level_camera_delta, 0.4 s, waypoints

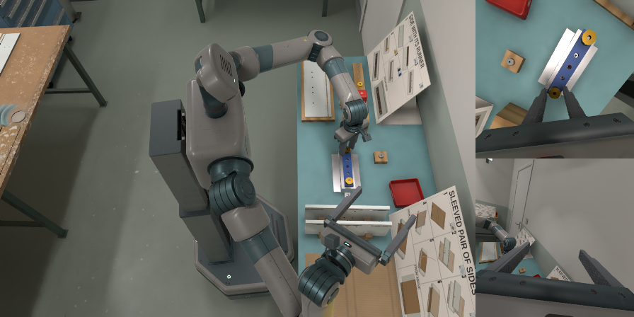R 246 884 371, 68 12 72, 73 -18 -66, 128. L 286 1375 835, 0 100 0, -82 0 -57, 41. Base. Camera 2300, -10 85 51, 99 12 0

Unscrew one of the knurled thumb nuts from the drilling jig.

R500500500500500500500 L500500500500618500500 B500500500
